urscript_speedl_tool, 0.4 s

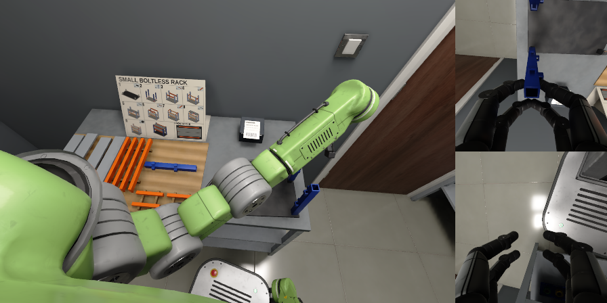R 249 1108 -29, 19 98 -8, -98 19 2, 40, tips 18 -28 147, 18 28 147, -18 28 147, -18 -28 147. L 276 531 406, 1 96 28, -100 0 3, 17, tips 18 18 146, 18 -16 146, -18 -4 146, -18 5 145. Base. Head 20 55. Camera 1624, 0 82 57, 100 0 0

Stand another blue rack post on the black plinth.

speedl(in_tool([0.000, 0.000, 0.000, 0.00, 0.00, 0.00]), a=5) # right
rq_move(175) # right
set_thumb([0.000, 0.000, 0.000]) # right
set_index([0.000, 0.000, 0.000]) # right
set_middle([0.000, 0.000, 0.000]) # right
set_ring([0.000, 0.000, 0.000]) # right
speedl(in_tool([0.017, 0.001, 0.057, 0.00, 0.00, 0.00]), a=5) # left
rq_move(251) # left
set_thumb([0.000, 0.000, 0.000]) # left
set_index([0.000, 0.000, 0.000]) # left
set_middle([0.000, 0.000, 0.000]) # left
set_ring([0.000, 0.000, 0.000]) # left
set_base([0.000, 0.000, 0.000])
set_head([0.00, 0.00])
